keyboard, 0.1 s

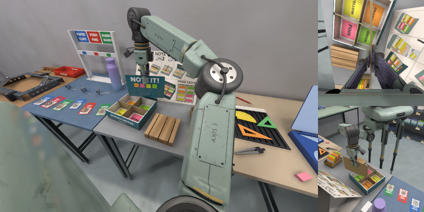R -73 252 510, 0 100 -1, 11 1 99, 2. Base. Camera 443, 0 64 77, 100 0 0

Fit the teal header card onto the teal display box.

> a9 f5 w11 e5 x2
